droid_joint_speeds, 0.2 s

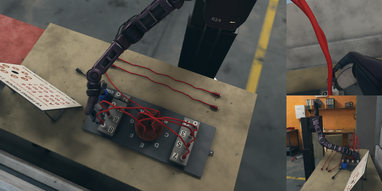R joints 16 41 4 54 96 -40 -11, 547 -427 122, 44 63 -63, 85 -52 7, 4, tips 13 28 104, 13 51 105, 5 38 53, -9 36 47, -18 35 42. Torso joints 790. Base. Camera 854 -160 1178, -40 -10 -91, -22 98 -1

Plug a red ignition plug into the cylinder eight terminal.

[0.04, -0.12, 0.09, -0.17, 0.08, 0.02, -0.38, 1.00, 0.000, 0.000, 0.000, 0.000, 0.000, 0.000, 0.000, 0.000, 0.000, 0.000, 0.000, 0.000, 0.000, 0.000, 0.000, 0.000, 0.000, 0.000, 0.00]
